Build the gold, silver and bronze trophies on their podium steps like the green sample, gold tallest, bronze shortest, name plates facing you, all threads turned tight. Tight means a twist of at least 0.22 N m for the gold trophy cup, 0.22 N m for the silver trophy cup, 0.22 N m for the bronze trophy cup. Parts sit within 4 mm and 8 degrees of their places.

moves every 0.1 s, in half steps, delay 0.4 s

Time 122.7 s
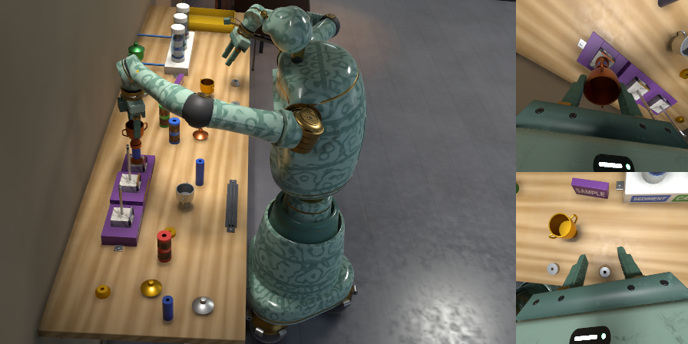C539 R493787780452587487474500597054e592741785 L428770628499600500518501402055e480717578

L502502498498614500500
L502502498498614500500
L502502498498612500500
L500502498500614498500
L500502500500614498500
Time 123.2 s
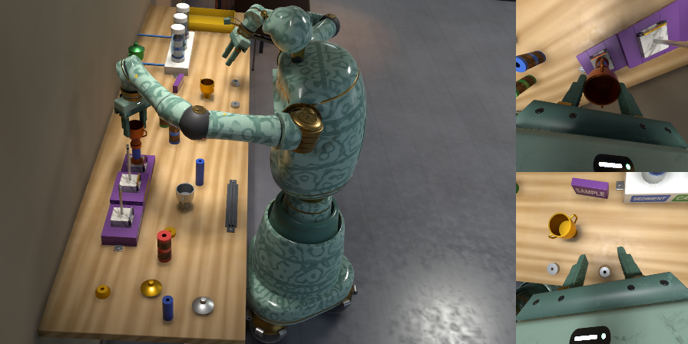C539 R494787780452587487474500597054e592741785 L428770628500600501428501430055e479724578

L502502500500614500500
L502502500500614500500
L502502500500614498500
L502504500500614498500
L502504498500614498500e499514508
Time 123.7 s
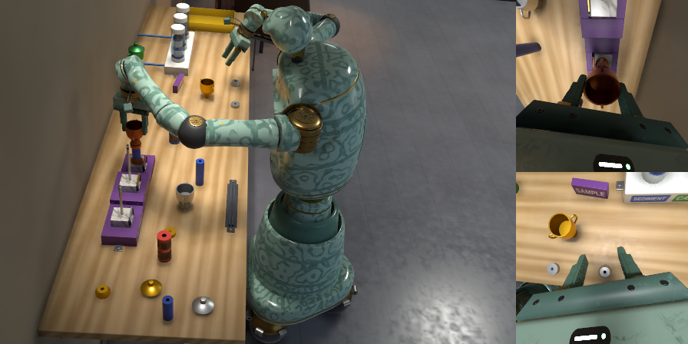C539 R493787780452587487474500597054e592741785 L428770628500600500409500542055e478734579

L502504498500614498500e500502502
L500504500500612498500e500500502
L500502500498614498500e499502504
L500504500498614498500e500502502
L502504500500612500500e500500500
